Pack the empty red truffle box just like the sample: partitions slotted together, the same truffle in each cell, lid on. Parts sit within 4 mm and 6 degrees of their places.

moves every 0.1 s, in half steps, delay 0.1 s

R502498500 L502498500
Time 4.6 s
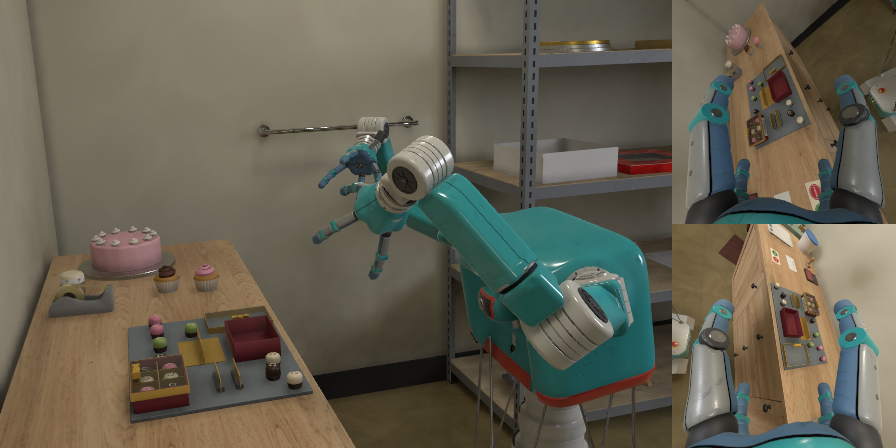C513 R507578670470550419407503537126t500427623i572500623m500572623r428500623e543609750 L507572528462559571588499547126t500573623i573500623m500427623r427500623e575593479

R502494500 L502494500
R504486501e498494498 L504486501e498494502
R504476501e496486497 L504476501e497486504
R504468501500500502500e498476498 L504466501500500502500e497476504
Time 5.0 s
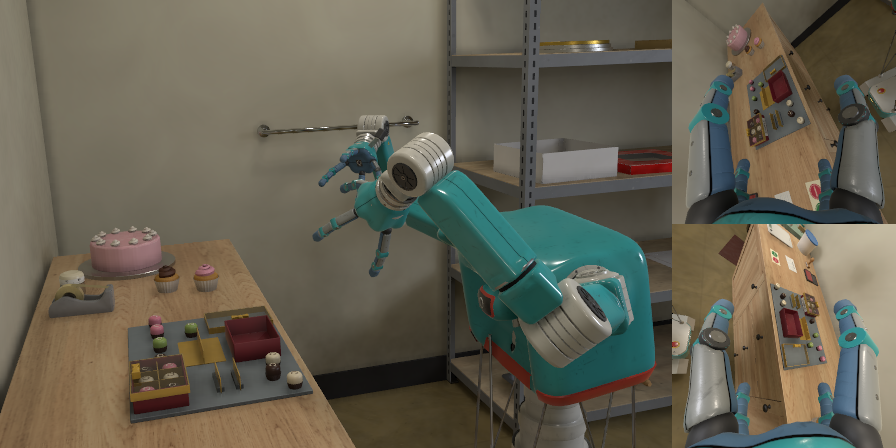C513 R507575670469550419407503537126t500427623i572500623m500572623r428500623e542607750 L507569528462559572588499547126t500573623i573500623m500427623r427500623e575592480

R502462500e500468498 L502460500e497468506
R502454500e502458498 L504454501e499460506
R502448500e500452498 L504448501e499456508
R502446500e500450498 L502446502e495454509
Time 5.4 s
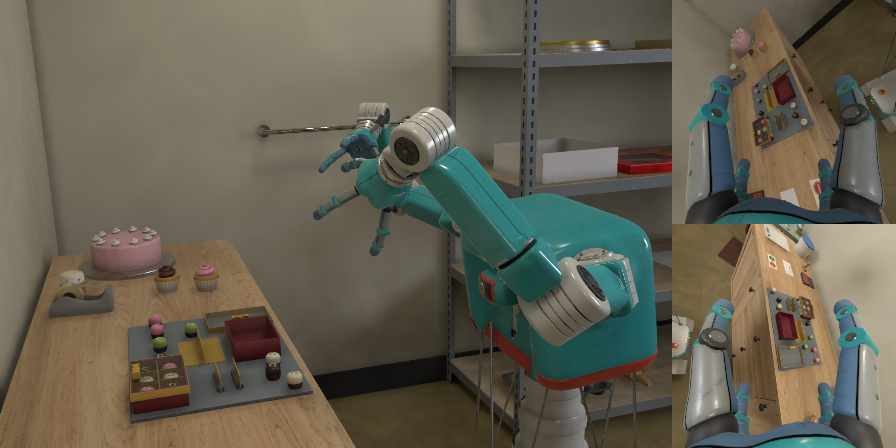C513 R507565670469550419407502537126t500427623i572500623m500572623r428500623e543598750 L508559528462558571588500547126t500573623i573500623m500427623r427500623e574583481

R502450500e500454498 L500448502e497454508
R502454500e502458498 L502454500e501458504
R502454500e502458498 L502456500e501458504
R502454500e502458498 L500454500e501456504
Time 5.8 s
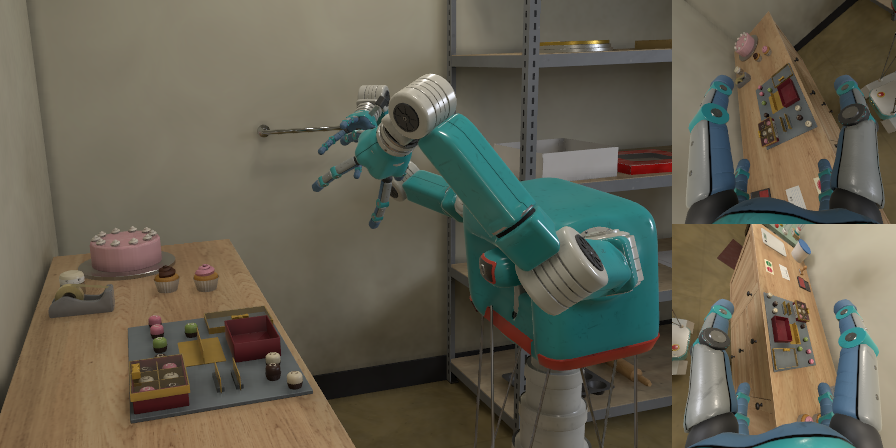C513 R507555670469550419407502537126t500427623i572500623m500572623r428500623e543588749 L508549528462558571588500547126t500573623i573500623m500427623r427500623e574573483

R502454500e500458498 L500454500e501456504
R500454500e500458498 L502454500e501458504
R500454500e502456498 L502454500e501456504
R502458500e502460498 L502458500e499460504
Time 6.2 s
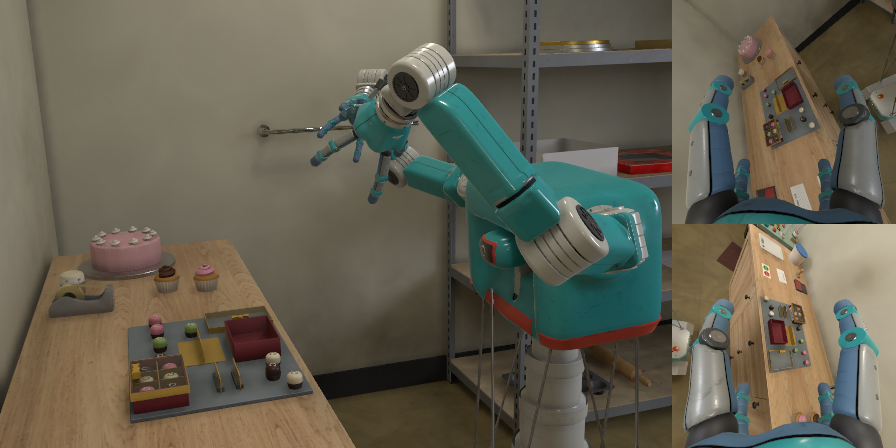C513 R507545670469550419407502537126t500427623i572500623m500572623r428500623e543578749 L507539528462559571588500547126t500573623i573500623m500427623r427500623e574563484

R502460500e500464498 L502460500e502462502
R502460500e500462498 L502458500e502460502
R502456500e500458498 L500454500e499458504
R502456500e500458498 L502456500e499458504
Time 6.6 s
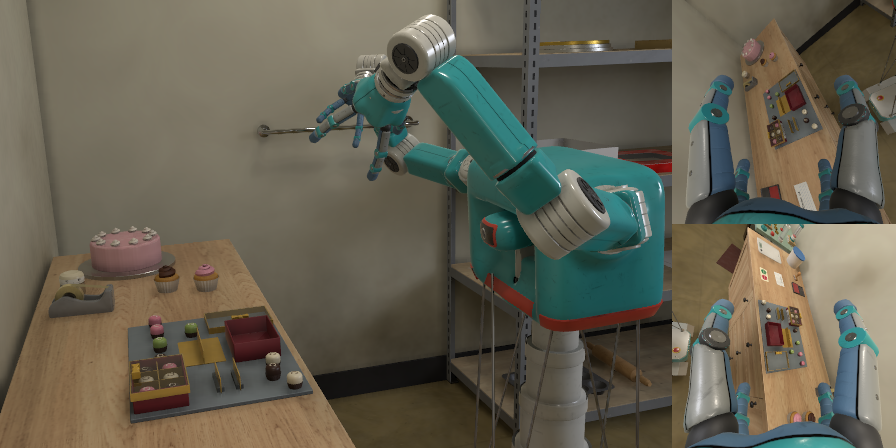C513 R507536670469550419407502537126t500427623i572500623m500572623r428500623e543569748 L507530528462558571588500547126t500573623i573500623m500427623r427500623e574554485

R500460500e500462498 L502460500e502462502
R500462500e500466498 L500464500e500466502
R502458500e500462498 L500460500e500462502
R502456500e500460498 L502456500e502458502
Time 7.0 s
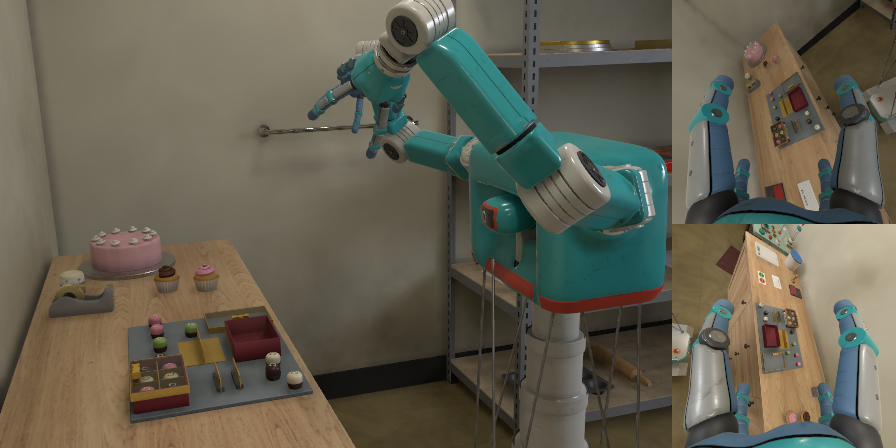C513 R507528670469550419407502537126t500427623i572500623m500572623r428500623e543561748 L507522528462559571588500547126t500573623i573500623m500427623r427500623e574546485

R502462500e500464498 L502462500e500466502
R502466500e500468500 L502464500e500468502
R502464500e500468498 L500464500e500466502
R502464500e498468498 L502464500e500466502
